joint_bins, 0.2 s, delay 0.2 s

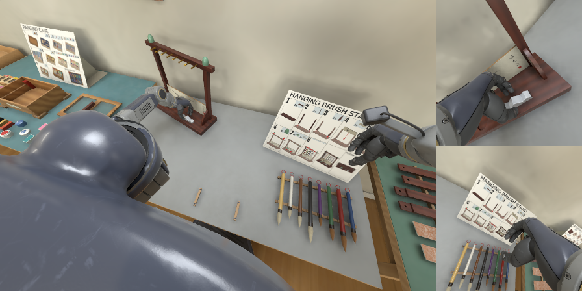R joints 49 90 -64 119 68 -98 63, 443 -159 340, -1 0 -100, 100 0 -1, 28, tips 15 25 125, 24 68 126, 6 68 126, -10 40 66, -22 39 60. L joints 85 63 -89 67 80 -46 -27, 488 522 64, 0 -1 -100, -100 5 0, 35, tips 15 -22 124, 24 -72 126, 7 -72 125, -10 -40 65, -22 -39 59. Torso joints 568. Base. Head 34 57. Camera 91 40 676, 45 30 -84, 55 -83 0

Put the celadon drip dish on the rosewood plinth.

128 128 128 128 128 128 128 74 128 128 128 128 128 128 128 128 128 128 128 128 128 128 128 148 136 128 156 116 120 157 191 128 128 128 128 128 128 128 128 128 128 128 128 128 128 128 128 128 128 128 128 128
